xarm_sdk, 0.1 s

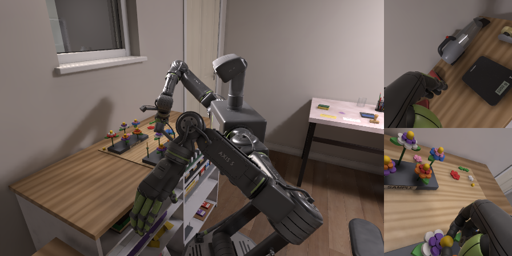R 351 -233 137, 0 -1 -100, 21 -98 1, 4, tips 17 32 106, 18 58 107, 6 44 65, -10 42 58, -21 41 52. L 336 455 236, 0 0 -100, -77 -64 0, 96, tips 15 12 123, 21 -106 124, 4 -106 125, -13 -107 122, -28 -104 102. Base. Camera 297 882 637, -10 -91 -40, -99 10 1
right.set_servo_cartesian([351.3, -232.8, 137.4, 179.6, -0.1, 12.0])
right.set_gripper_position(36)
right.move_thumb(17.2, 32.4, 105.9)
right.move_index(18.3, 58.5, 107.3)
right.move_middle(6.4, 44.4, 65.2)
right.move_ring(-9.6, 41.9, 57.8)
right.move_little(-21.3, 40.7, 52.4)
left.set_servo_cartesian([335.9, 455.5, 235.7, -179.9, 0.1, -50.2])
left.set_gripper_position(850)
left.move_thumb(15.0, 12.0, 123.1)
left.move_index(21.1, -105.6, 124.2)
left.move_middle(4.0, -106.2, 125.3)
left.move_ring(-12.6, -106.9, 121.5)
left.move_little(-28.2, -104.4, 102.2)
base.move(0.0, 0.0, 0.0)

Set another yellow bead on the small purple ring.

right.set_servo_cartesian([350.7, -233.1, 137.5, 179.5, 0.2, 12.0])
right.set_gripper_position(17)
right.move_thumb(17.2, 33.2, 105.2)
right.move_index(18.4, 55.1, 105.8)
right.move_middle(6.4, 43.8, 66.4)
right.move_ring(-9.7, 41.8, 58.6)
right.move_little(-20.9, 40.5, 53.4)
left.set_servo_cartesian([335.6, 455.5, 235.8, -179.9, 0.1, -50.2])
base.move(0.1, -0.1, 0.0)
